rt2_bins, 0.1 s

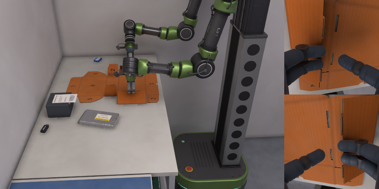R 508 -150 57, 0 24 -97, 1 -97 -24, 20, tips 0 -18 129, 12 17 131, -12 20 132. L 505 120 57, 1 -24 -97, 1 -97 24, 19, tips 0 18 130, 12 -16 131, -12 -19 132. Base. Camera 475 1486 892, -2 -84 -54, -100 3 -2

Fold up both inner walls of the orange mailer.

0 110 118 132 127 129 128 214 128 128 128 128 128 128 128 127 127 110 137 132 129 128 128 217 128 128 128 128 128 128 128 128 128 128 128 128
